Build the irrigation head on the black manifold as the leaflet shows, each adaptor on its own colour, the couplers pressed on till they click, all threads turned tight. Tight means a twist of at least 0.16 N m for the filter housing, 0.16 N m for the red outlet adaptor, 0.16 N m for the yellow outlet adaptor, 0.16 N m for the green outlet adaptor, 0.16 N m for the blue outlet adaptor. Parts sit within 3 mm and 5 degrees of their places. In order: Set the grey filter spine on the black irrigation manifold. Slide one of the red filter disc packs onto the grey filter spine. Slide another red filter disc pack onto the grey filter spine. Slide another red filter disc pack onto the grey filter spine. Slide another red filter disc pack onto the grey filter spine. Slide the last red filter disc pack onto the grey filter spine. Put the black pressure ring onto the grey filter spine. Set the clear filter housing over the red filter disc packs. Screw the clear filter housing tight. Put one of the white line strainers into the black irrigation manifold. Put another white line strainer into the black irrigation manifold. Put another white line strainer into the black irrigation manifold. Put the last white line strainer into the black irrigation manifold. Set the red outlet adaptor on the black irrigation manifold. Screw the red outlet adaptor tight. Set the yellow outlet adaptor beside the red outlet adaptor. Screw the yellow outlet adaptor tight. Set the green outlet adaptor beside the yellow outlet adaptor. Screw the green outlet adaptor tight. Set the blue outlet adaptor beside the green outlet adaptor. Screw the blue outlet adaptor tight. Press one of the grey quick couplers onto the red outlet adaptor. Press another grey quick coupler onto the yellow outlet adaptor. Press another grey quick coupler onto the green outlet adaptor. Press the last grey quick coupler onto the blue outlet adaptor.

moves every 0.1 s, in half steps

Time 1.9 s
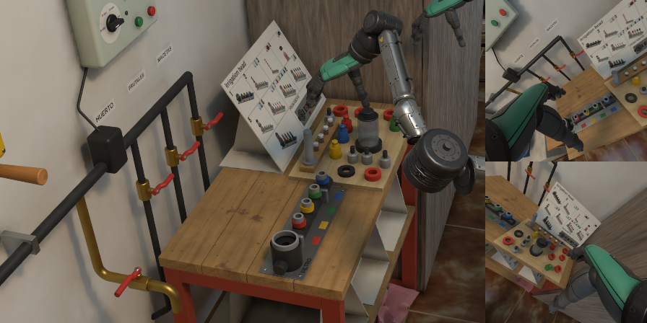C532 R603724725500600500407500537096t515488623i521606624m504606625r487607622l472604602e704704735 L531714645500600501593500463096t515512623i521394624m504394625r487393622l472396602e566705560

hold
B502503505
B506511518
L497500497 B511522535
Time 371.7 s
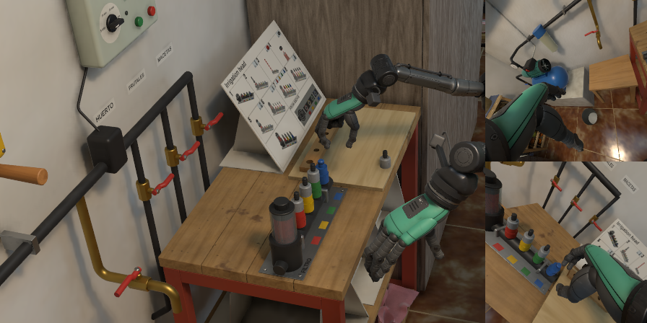C532 R535762674497600499403497522037t515521624i523573625m506573625r490541563l478540557e634744688 L544721512500600500599500515096t515512623i521394624m504394625r487393622l472396602e630690459

R609524576501528496500r500500502
R607526575501528496500r500500502
R603534574499528496500l501500501
R598542570500526494500r500499501
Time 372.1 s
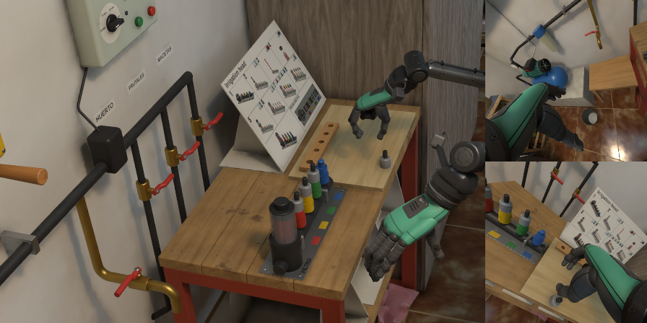C532 R557767689498600499409498541037t515521624i523573625m506573625r490541565l479540559e658744687 L544720512500600500599500515096t515512623i521394624m504394625r487393622l472396602e630690459

R576552556501522496500
R550558539501518496500l500499501
R525554519
R510540508
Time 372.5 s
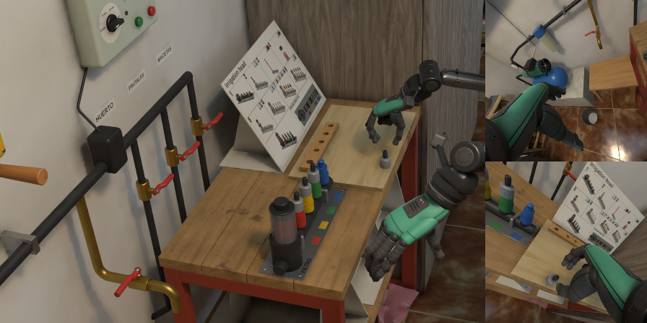C532 R566778696500600500413500550037t515521624i523573625m506573625r490540566l479539560e670745681 L544720512500600500599500515096t515512623i521394624m504394625r487393622l472396602e630690459

R502524501
hold
hold
hold
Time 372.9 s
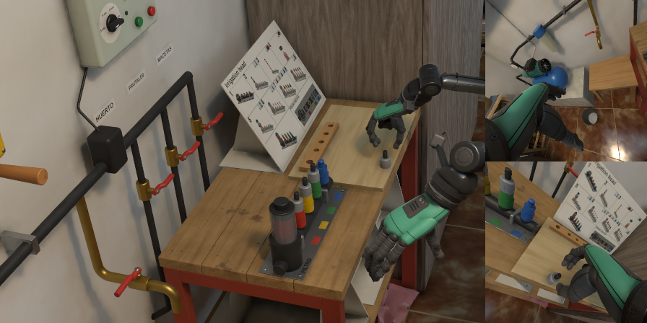C532 R566780696500600500413500550037t515521624i523573625m506573625r490540566l478539560e671745680 L544720512500600500599500515096t515512623i521394624m504394625r487393622l472396602e630690459

R499516502
R499536504
R499550502
R498550499
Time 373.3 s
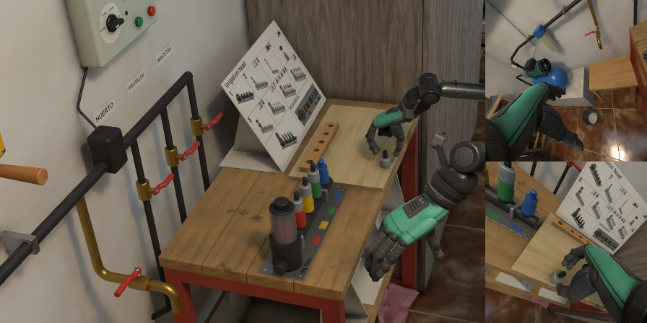C532 R566787697500600500413500550037t515521624i523573625m506573625r490540566l478539560e671746679 L544720512500600500599500515096t515512623i521394624m504394625r487393622l472396602e630690459

R498540499
R499526502
R500512500
hold
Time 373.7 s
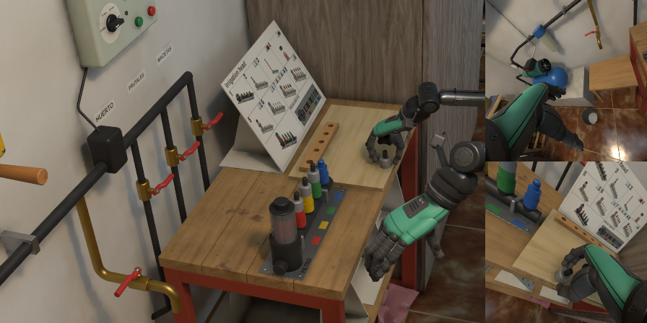C532 R566792697500600500413500550037t515521624i523573625m506573625r490540566l478539560e671747677 L544720512500600500599500515096t515512623i521394624m504394625r487393622l472396602e630690459

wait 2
R502502501t500504500i500495500m500494500
Rt500510500i500489500m500489500
Rt500510501i500488500m500488500
Rt500510501i500495500m500495500
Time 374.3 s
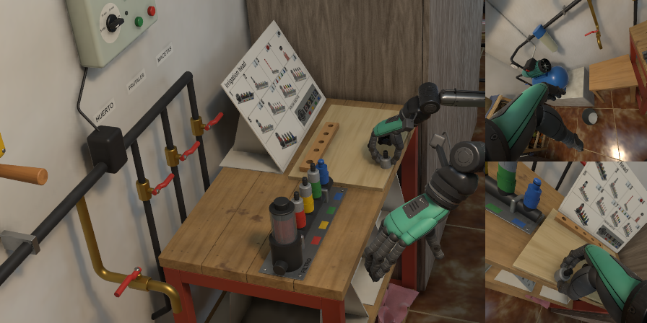C532 R566792697500600500413500550023t515527624i524565626m506565626r490540566l478539560e671747677 L544720512500600500599500515096t515512623i521394624m504394625r487393622l472396602e630690459

Rt501504499i500498499m500498499
Rt502517494i499492497m500492496r500500498l500500498
Rt504528488i498485495m499485493r500500497l501500497
R498498499t504532486i497484494m499484492
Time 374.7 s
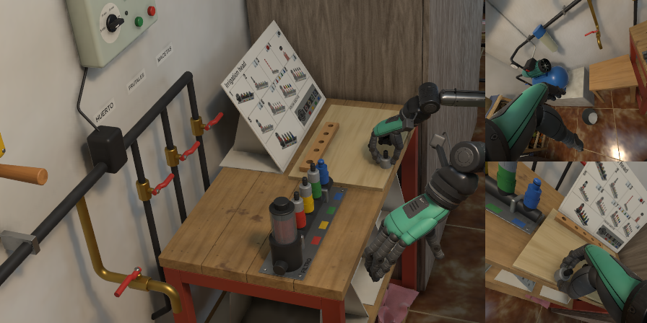C532 R566792697500600500413500550020t515529624i524564625m506564625r490540564l479539558e671747677 L544720512500600500599500515096t515512623i521394624m504394625r487393622l472396602e630690459

R498486499t504532487i497482494m499482492r500500497l501501497
R492470497t503531487r500500497
R479456488l501501498
R457448477500496500500t501525491i498486495m499488495r500500497l500500498
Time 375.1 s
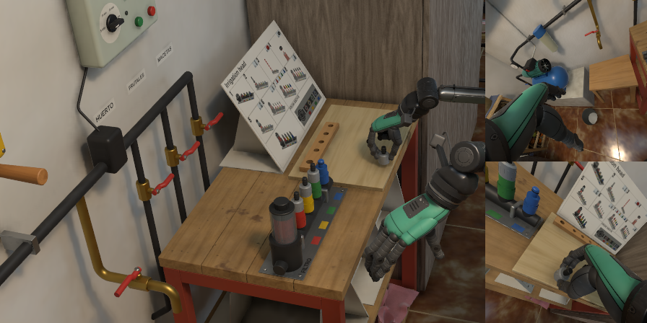C532 R564787696500600500413500550019t516529624i524564625m506562625r490540561l479540555e669747678 L544720512500600500599500515096t515512623i521394624m504394625r487393622l472396602e630690459

R432442464t501523492i498487496m499489496l500500498
R414440455500494500500r500501497l500500498
R405440452500490500500l500501498
R403440451500482500500t501526490i498485495m500487494
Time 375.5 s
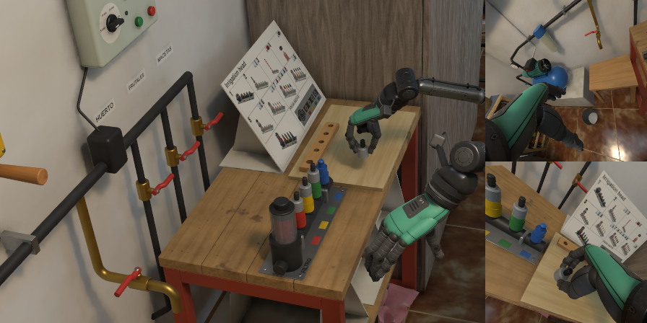C532 R547776687500600500411500546019t516529624i524564625m506563625r490541558l479540552e651749683 L544720512500600500599500515096t515512623i521394624m504394625r487393622l472396602e630690459

R403442449500472500500t502529488i497483494m500486493r499501499
R407448451500466500500t502532487i497482494m500484493l500501499
R418458456499466502500r500501499
R432474466499472502500r500501499
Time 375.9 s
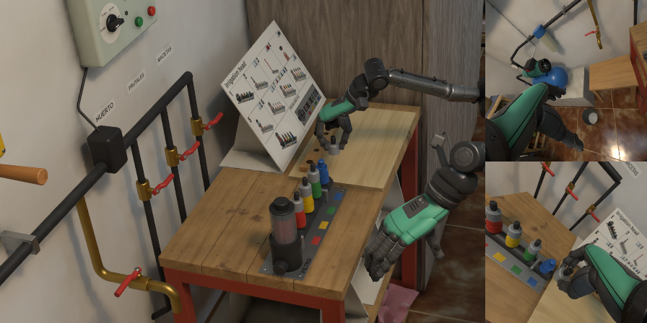C532 R528765677501600500403501526019t515529624i524564626m507562625r490541557l478542551e630745685 L544720512500600500599500515096t515512623i521394624m504394625r487393622l472396602e630690459

R455496476499482502500
R477512486499490502500
R493514495
Rt501525491i498486495m499488495r500501499
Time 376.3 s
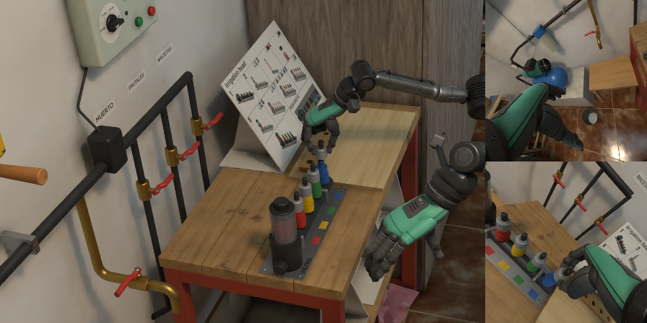C532 R522766674500600500401500517019t515529624i524564626m507562625r490542556l478542551e624745684 L544721512500600500599500515096t515512623i521394624m504394625r487393622l472396602e630690459

Rt501523492i498487496m499489495
hold
hold
R497504501
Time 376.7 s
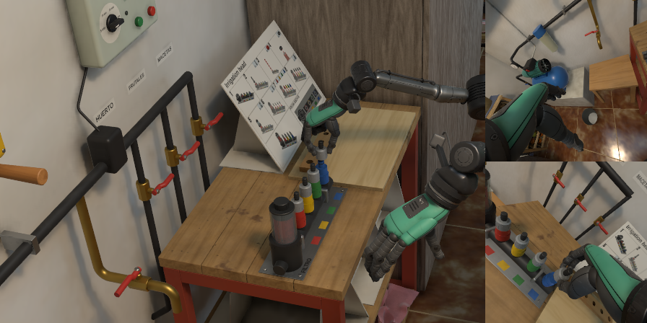C532 R522766674500600500401500517019t515529624i524564626m506562625r490543556l478542551e624745684 L544720512500600500599500515096t515512623i521394624m504394625r487393622l472396602e630690459

R497510501
R497514501
R499516502
R499518502
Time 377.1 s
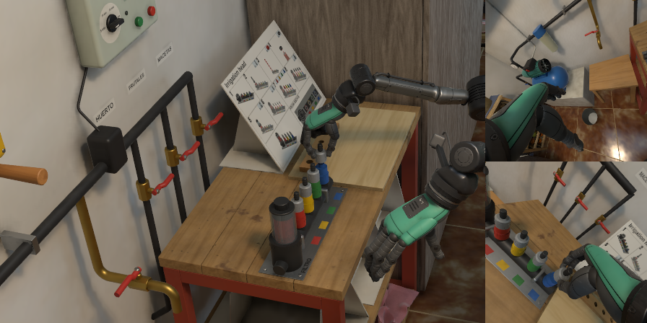C532 R521769675500600500401500517019t515529624i524564626m506562625r490543556l478542551e625745683 L544720512500600500599500515096t515512623i521394624m504394625r487393622l472396602e630690459

R500520500
R500518500
R502516501
R500516500
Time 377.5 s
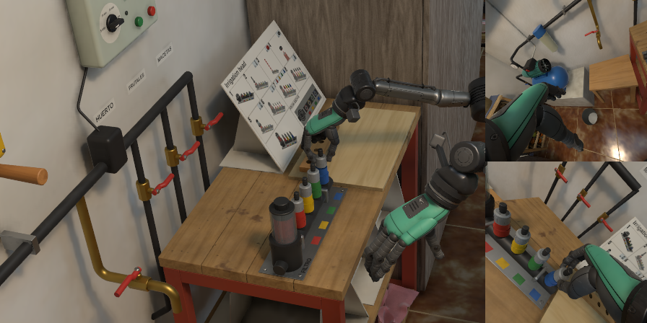C532 R522773675500600500401500517019t515529624i524564626m506562625r490543556l478542551e626746683 L544720512500600500599500515096t515512623i521394624m504394625r487393622l472396602e630690459

R500518500
R500520500t500525491i498486495
R500526500t501528490i498485495m500487495
R500528500t502531488i497483494m499486494
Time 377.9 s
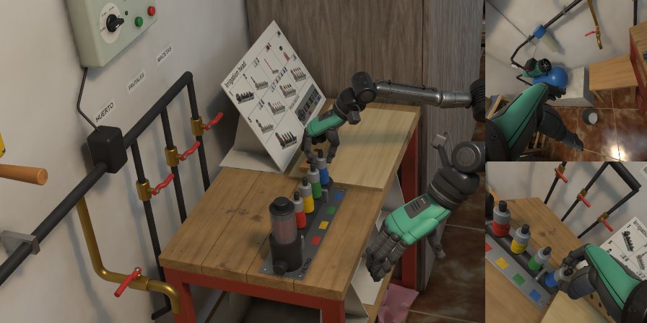C532 R521774675499600500401499517019t515529624i524563625m506562625r490543556l478542551e626746683 L544720512500600500599500515096t515512623i521394624m504394625r487393622l472396602e630690459

R502524501t504532487m499485493
R502514501
R502504501
R502496501
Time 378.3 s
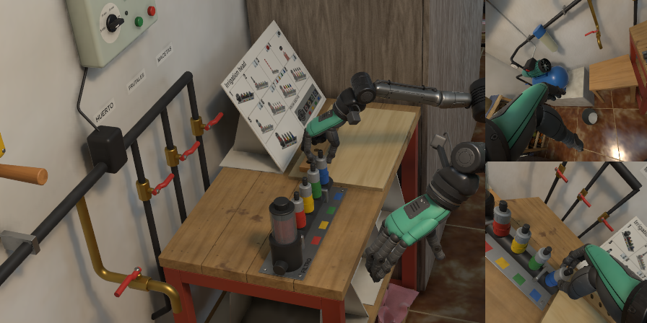C532 R521774675499600500401499517019t515529624i524564625m506562625r490543556l478542551e626746683 L544721512500600500599500515096t515512623i521394624m504394625r487393622l472396602e630690459

R502488501
hold
Rt503529488i498484494m500486493
Rt504532487i498482494m500484493
hold
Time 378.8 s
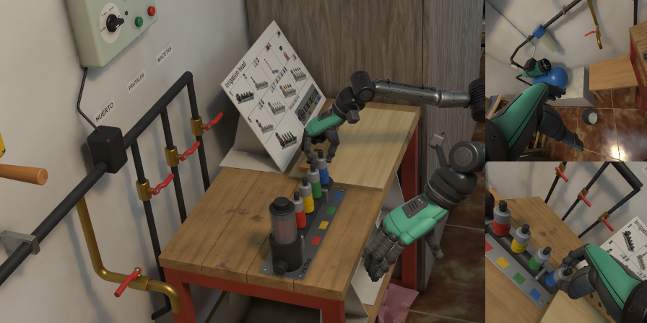C532 R522773675500600500401500517019t516529624i525564626m507562625r490543556l478542551e626746683 L543720512500600500599500515096t515512623i521394624m504394625r487393622l472396602e630690459

Rm499484492
R501490498
Rt502524491i496487495m498487494
R501492498t500509498i499496499m499496499
R501494498t500499500i500501500m500501500
R503496499t500499500i501501500m501501500
R503496499t500499500i500502500m501502500
R503488499t500499500i500502500m500502500
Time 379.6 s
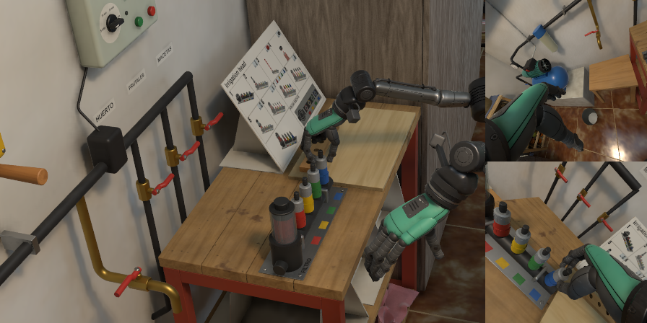C532 R522773675500600500401500517024t515527624i526566626m507564626r490543556l478542551e626746683 L544720512500600500599500515096t515512623i521394624m504394625r487393622l472396602e630690459

R500474500t500495499i500505499m500506499r500499501l500499501
R502456501t500491500i499510499m499512499r500499502
R507440498t500488500i499512500m499514499r500499505l501498505
R525428490500504500500t500492500i499508500m499509500r500499504l501499504
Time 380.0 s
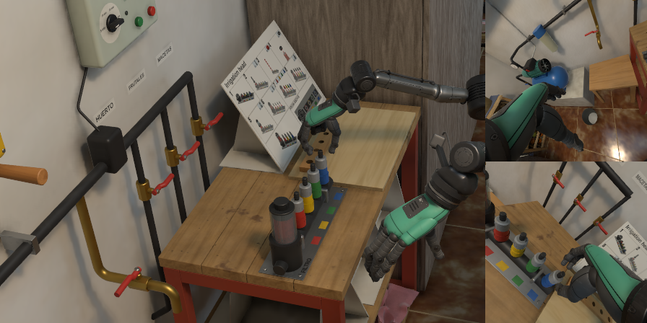C532 R522764675499600500401499517043t515518624i525576625m507576625r490542558l478540553e624744684 L544720512500600500599500515096t515512623i521394624m504394625r487393622l472396602e630690459

R547426480501506498500r500499507l501498504
R564432474501506498500t500499500l501498503
R572440470499504497500r500499505l500499503
R567452472499504497500r500500502
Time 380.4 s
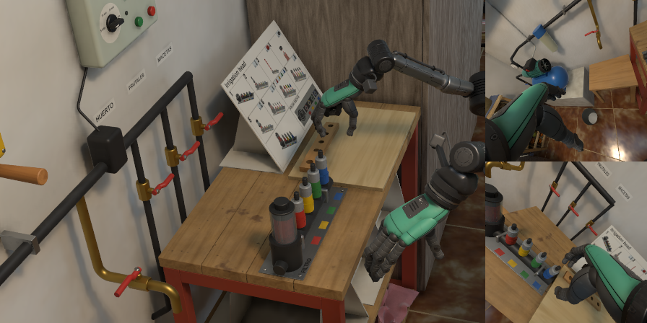C532 R533750670499600500402499521050t515514624i524579625m506580625r490540565l479538558e627744686 L544720512500600500599500515096t515512623i521394624m504394625r487393622l472396602e630690459

R554464479501504498500i499500500
R539476486l500501501
R527484490499502497500
R513492494
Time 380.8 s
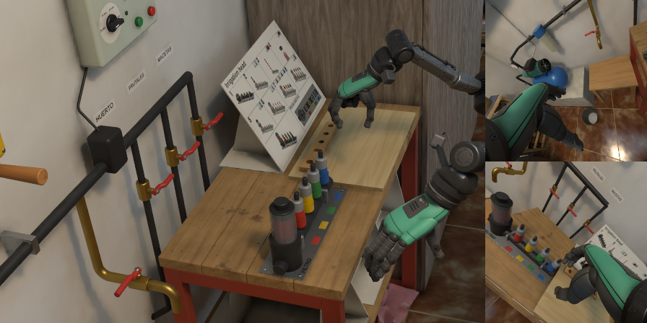C532 R542744666500600500403500523050t515514624i523579625m506580625r490540566l478539559e630744687 L544720512500600500599500515096t515512623i521394624m504394625r487393622l472396602e630690459

hold
hold
R500500500500500500500
hold
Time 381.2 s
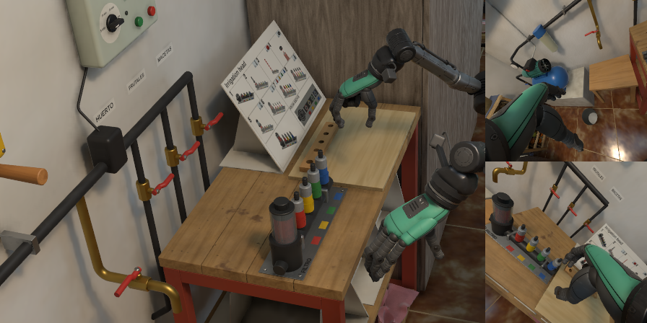C532 R542744666500600500403500524050t515514624i523579625m506580625r490540566l478539559e629744687 L544720512500600500599500515096t515512623i521394624m504394625r487393622l472396602e630690459

hold
hold
hold
hold
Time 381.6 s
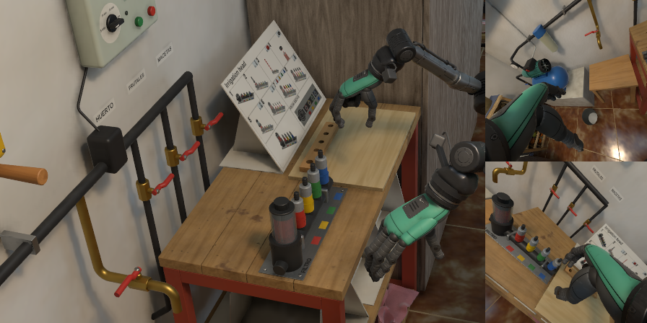C532 R542744666500600500403500524050t515514624i523579625m506580625r490540566l478539559e629744687 L544720512500600500599500515096t515512623i521394624m504394625r487393622l472396602e630690459

done
